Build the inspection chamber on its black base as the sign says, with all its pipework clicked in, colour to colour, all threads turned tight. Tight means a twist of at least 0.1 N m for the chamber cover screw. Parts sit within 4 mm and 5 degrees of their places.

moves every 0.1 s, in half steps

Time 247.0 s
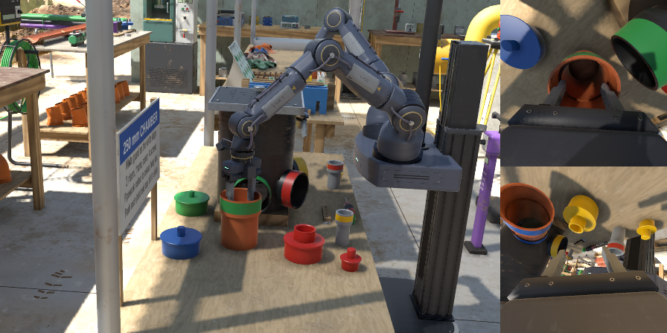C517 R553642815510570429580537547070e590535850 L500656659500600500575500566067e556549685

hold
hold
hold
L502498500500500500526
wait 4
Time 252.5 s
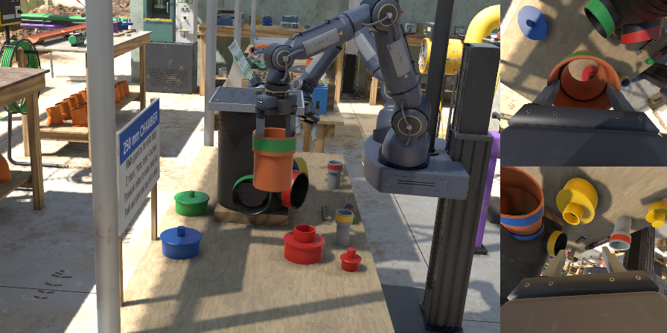C517 R562642805505570429583537541070e600535838 L522606650500600500580500560091e591517673

B498506496
B497508495
B497509495
B497510494
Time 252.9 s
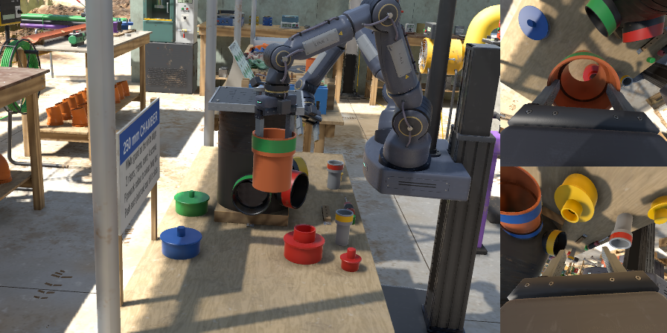C517 R563642803504570429584537540070e602535835 L522606648500600500581500559091e590517671

B497510493
B497510493
B496510493
B496510493
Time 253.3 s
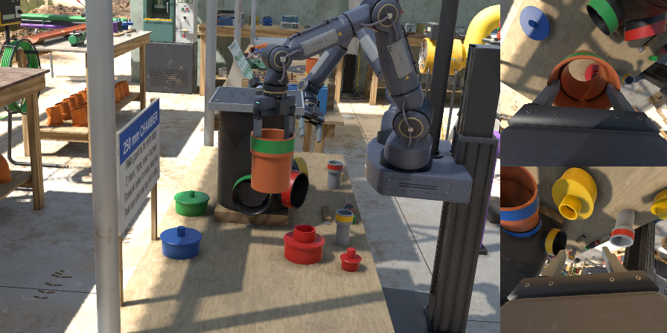C517 R565642800502570428585537539070e605535832 L520606647500600500582500558091e590517668

B497510493
B497509494
B497509495
B497507496
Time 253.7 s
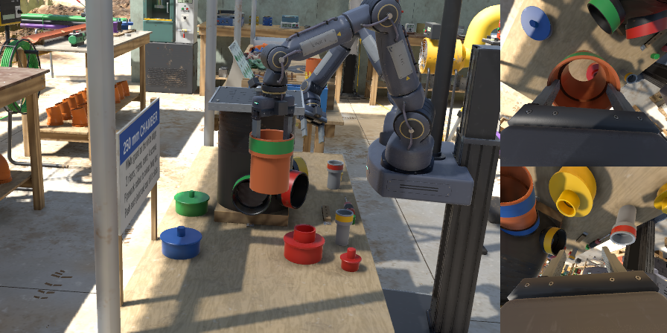C517 R567642797501570428585537537070e607535828 L520606645500600500583500556091e589517665

B498506496
B499504497
B499503498
hold
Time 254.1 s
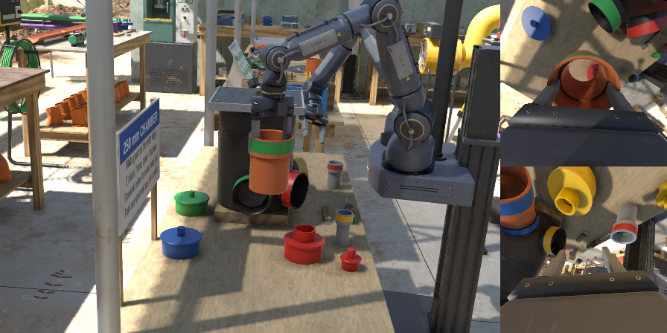C517 R568642796500570428586537536070e608535827 L519606644500600500583500555091e589517663

B500501499
B500502499
B499503498
B498505497
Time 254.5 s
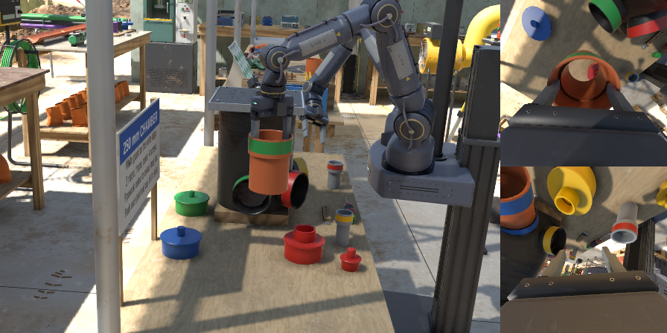C517 R568642796500570428586537536070e609535826 L519606644500600500583500555091e589517662

B498506496
B498507495
B497508495
B497509494
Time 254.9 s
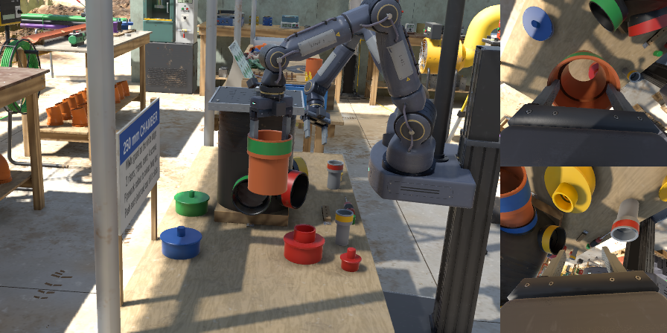C517 R570642794499570428586537535070e610535824 L518606642500600500584500554091e589517660

B496510494
B496510493
B496510493
B497510493
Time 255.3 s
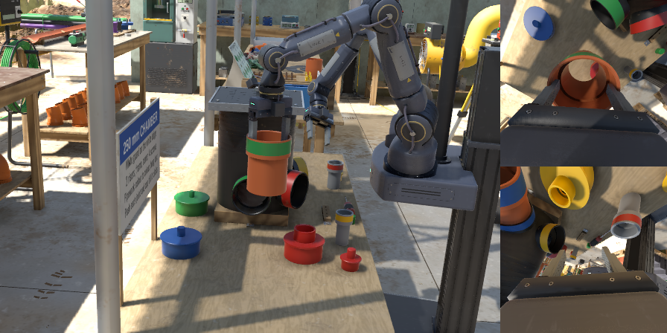C517 R572642791498570428587537533070e613535820 L518606641500600500585500552091e588517657

B497510494
B497510494
B497509494
B498507495
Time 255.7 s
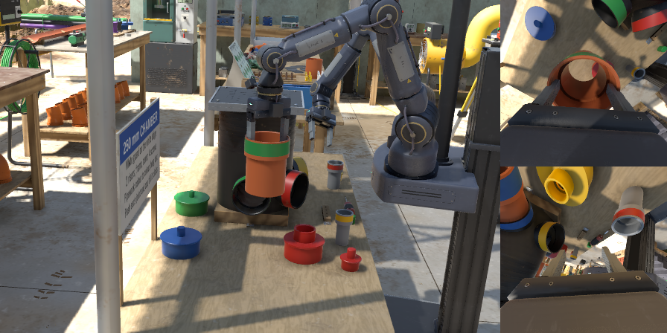C517 R573642788497570429587537532070e615535817 L516606639500600500586500551091e587517654

B498506496
B498505497
hold
B500501499
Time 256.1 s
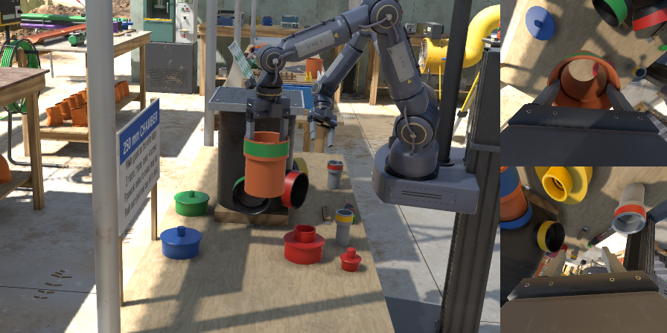C517 R574642787496570429588537531070e616535815 L516606638500600500586500550091e587517653

B500501499
B499502499
B499503498
B499504497
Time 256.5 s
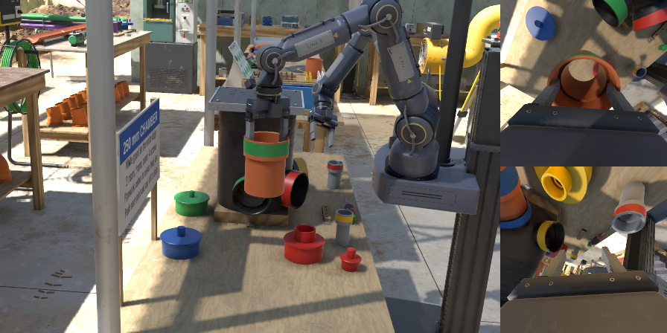C517 R574642787496570429588537531070e617535814 L516606638500600500587500550091e587517652

B498506496
B497507496
B497508495
B497509494
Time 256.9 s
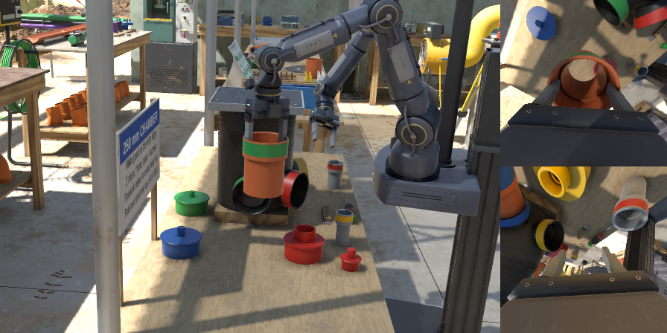C517 R576642785495570429588537529070e618535812 L515606636500600500587500549091e586517650

B497510493
B497510493
B497510494
B496510494
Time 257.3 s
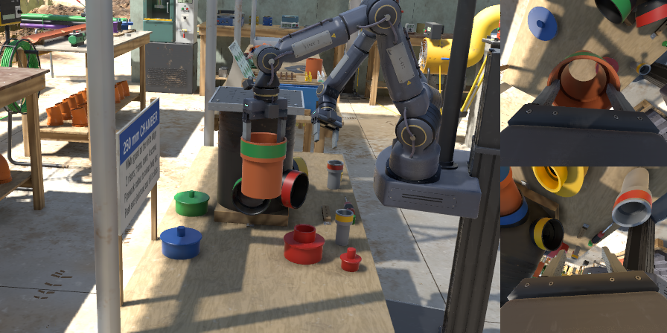C517 R577642782493570429589537528070e620535808 L514606635500600500588500547091e585517647

B496510493
B497510493
B497509494
B497508495
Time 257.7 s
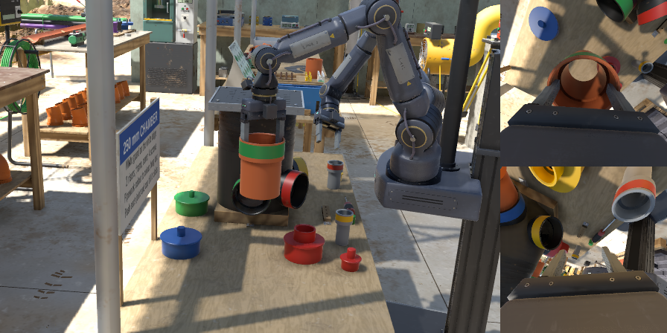C517 R579642779492570429589537526070e622535805 L513606633500600500589500545091e584517644

B498507496
B498506497
B499504497
B499502498
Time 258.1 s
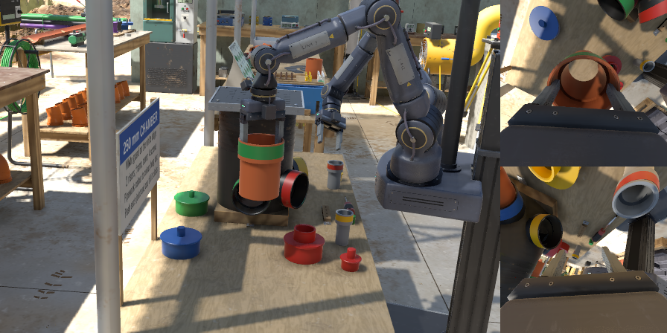C517 R580642777491570429589537525070e624535802 L512606632500600500590500545091e584517642

B499502499
B497508495
B493521486
B490533478
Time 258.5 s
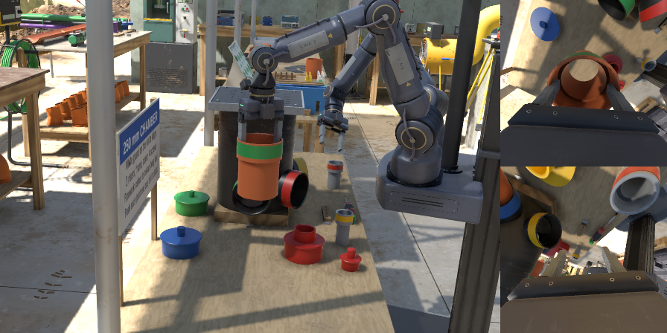C517 R582642774490570429590537523070e626535799 L511606631500600500591500542091e583517640

B488536477
B491526484
B496512492
hold
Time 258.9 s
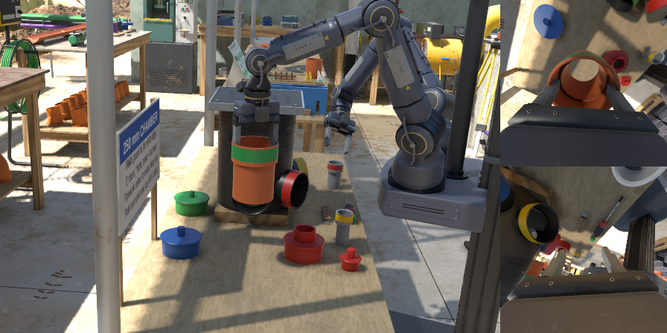C517 R585642766487570430591537520070e630535788 L508606625500600500592500539091e580517631

B501499500
B500501499
B499503499
B498504498
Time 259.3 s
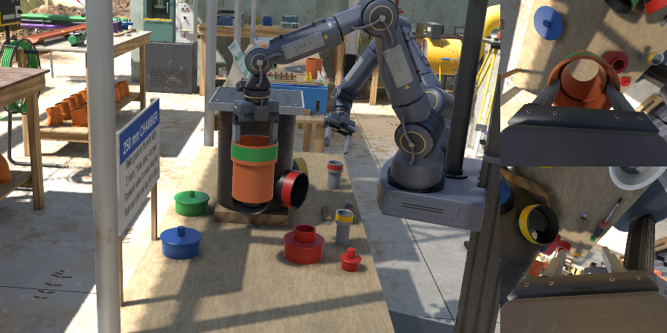C517 R585642766487570430591537519070e631535788 L508606626500600500592500538091e580517631

B498504498
B498504497
B499505497
B498506496
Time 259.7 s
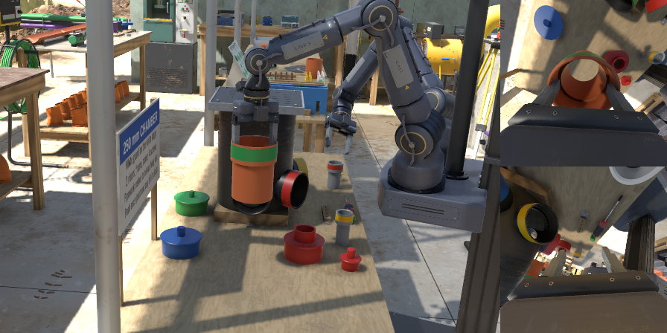C517 R586642765486570430591537518070e631535787 L507606625500600500593500538091e580517630

B498506496
B497507495
B498507495
B497508495
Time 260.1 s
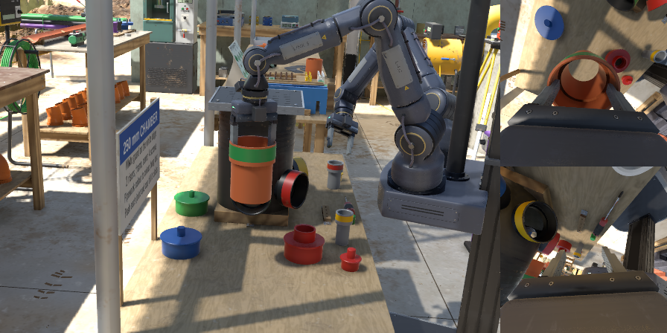C517 R587642763485570430591537517070e633535784 L506606624500600500593500536091e579517628

B497508495
B497509494
B497509494
B497510494
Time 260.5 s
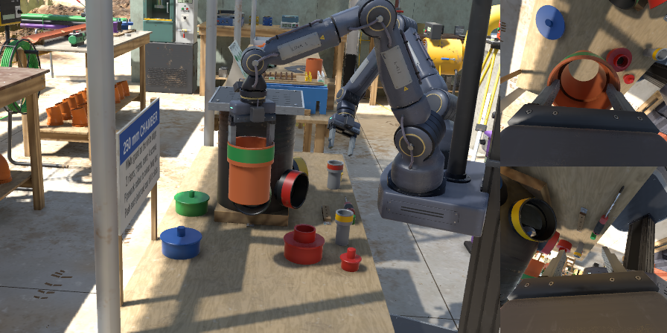C517 R588642760484570430592537516070e634535781 L505606623500600500594500535091e578517626

B497510494
B497510493
B496510493
B496511493
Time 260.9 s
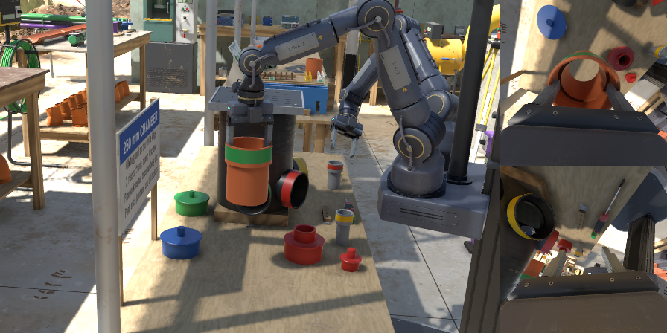C517 R589642757483570431592537514070e636535777 L504606621500600500594500533091e576517623

B496511493
B497511492
B497511493
B496511493
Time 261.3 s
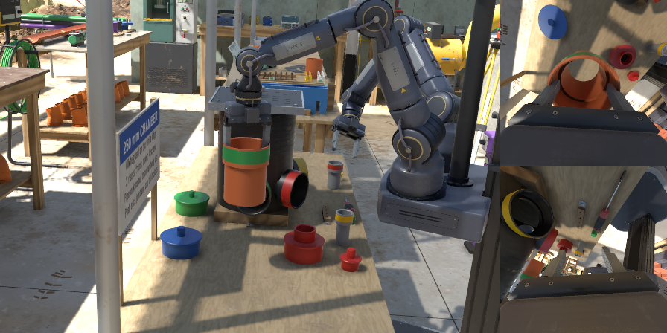C517 R590642753481570431592537512070e637535772 L502606620500600500595500531091e575517620

B496511493
B496511493
B497511493
B496510493
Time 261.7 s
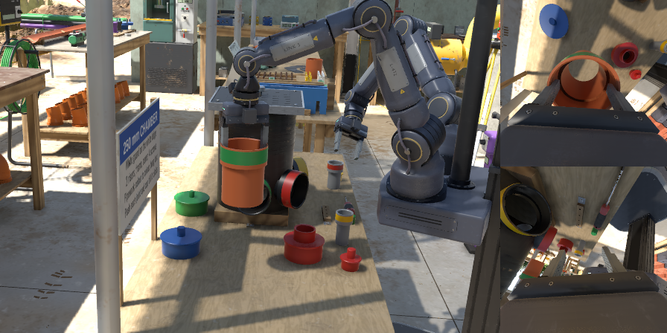C517 R591642750480570431592537510070e639535768 L501606618500600500596500529091e573517616

B496511493
B496510493
B497510493
B497510493
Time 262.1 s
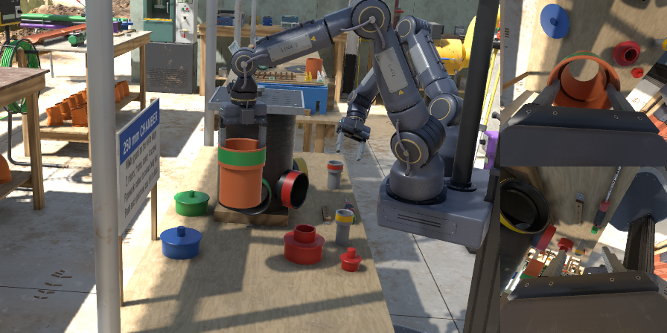C517 R593642747478570432593537508070e640535764 L499606617500600500596500527091e572517614

B497510494
B497509494
B497508495
B497508495
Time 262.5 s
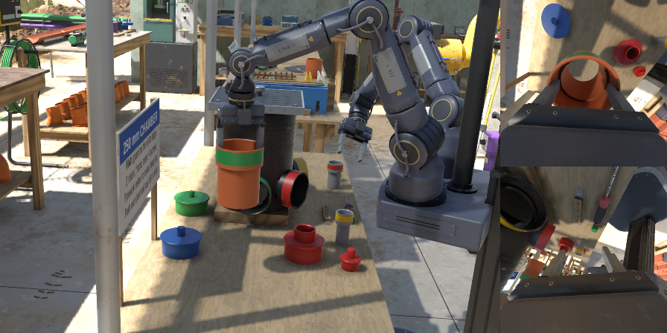C517 R593642744477570432593537507070e641535760 L498606615500600500597500526091e570517611

B497508495
B498507495
B498507496
B498506496
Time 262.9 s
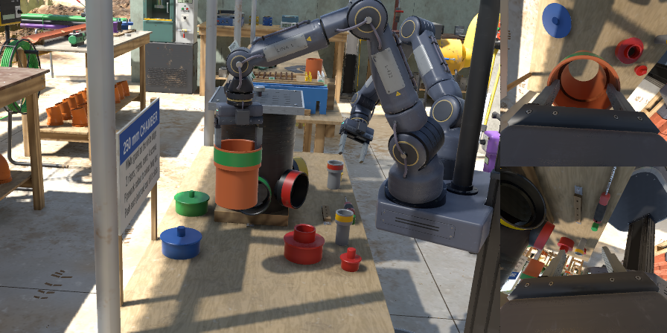C517 R594642741476570432593537506070e642535757 L497606614500600500597500524091e569517609

B498506496
B498505497
B499504497
B499503498
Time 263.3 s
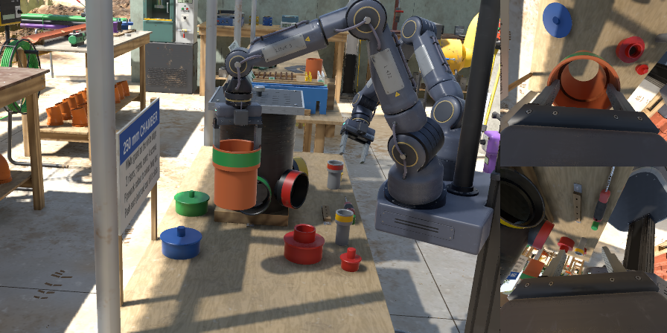C517 R594642740476570433593537505070e643535755 L496606613500600500597500523091e568517607

B499503498
hold
B500502499
hold
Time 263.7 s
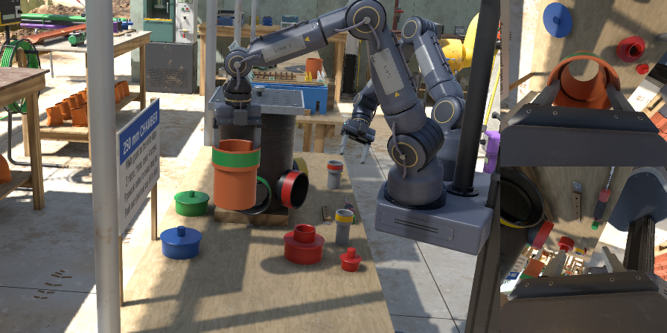C517 R594642739476570433593537504070e643535754 L496606613500600500597500523091e568517607

hold
hold
hold
L505508505507496495500
L509522511514492490500
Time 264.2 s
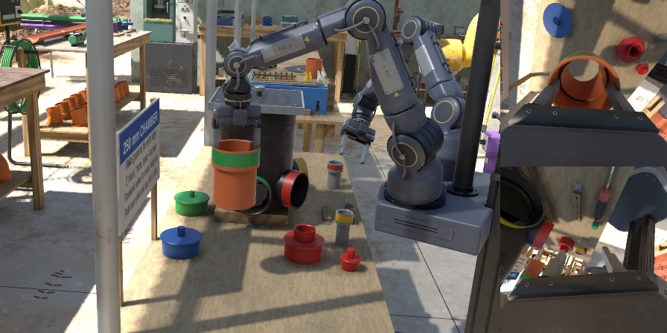C517 R594642739476570433593537504070e643535754 L496607614501600502597498524091e567517607

L511536520522486485500
L514544528531480480500
L517554535538474473500
L519562539545472468500
